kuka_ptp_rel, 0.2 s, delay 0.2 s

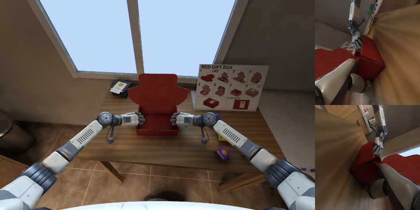R joints 26 35 -48 79 97 -37 -99, 551 -120 21, 46 23 -86, 0 97 26, 5, tips 13 43 122, 20 61 123, 4 63 124, -13 66 121, -27 77 110. L joints 23 32 -41 78 93 -41 -99, 555 122 21, 47 -23 -85, 1 97 -26, 5, tips 11 -44 123, 20 -62 123, 4 -66 123, -12 -67 121, -28 -72 109. Torso joints 841. Base. Head 0 50. Camera 114 1 710, 65 0 -76, 0 -100 0

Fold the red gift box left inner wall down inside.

R: PTP_REL {A1 -0.12, A2 0.08, A3 -0.06, A4 0.42, A5 -0.27, A6 0.23, A7 0.33}
R: GRIP(0.0)
R: SET_thumb({thumb_x -5.1, thumb_y -21.9, thumb_z 10.0})
R: SET_index({index_x 0.1, index_y 6.3, index_z 1.6})
R: SET_middle({middle_x -0.1, middle_y 3.4, middle_z 1.0})
R: SET_ring({ring_x -0.1, ring_y 1.4, ring_z 0.2})
R: SET_little({little_x -0.1, little_y 1.6, little_z 0.0})
L: PTP_REL {A1 -0.16, A2 0.02, A3 -0.09, A4 0.53, A5 -0.42, A6 0.27, A7 0.49}
L: GRIP(0.0)
L: SET_thumb({thumb_x -6.0, thumb_y 22.4, thumb_z 10.8})
L: SET_index({index_x 0.0, index_y -5.8, index_z 1.4})
L: SET_ring({ring_x -0.1, ring_y -2.3, ring_z 0.4})
L: SET_little({little_x -0.2, little_y -1.4, little_z 0.0})
